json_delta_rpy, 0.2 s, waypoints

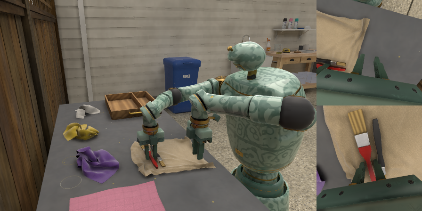R 634 -15 18, 0 1 -100, -100 -2 0, 24. L 499 158 102, 0 0 -100, 2 100 0, 27. Base. Camera 886 816 563, -31 -89 -33, -94 33 0

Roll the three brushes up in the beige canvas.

{"right": {"position": {"x": 0.8, "y": 0.1, "z": 3.3}, "rotation": {"roll": 0.0, "pitch": 0.0, "yaw": -0.5}, "grip": 0.31}, "left": {"position": {"x": -0.1, "y": 0.0, "z": 0.0}}, "base": {"forward": 0.0, "left": 0.1, "turn_left": 0.0}}
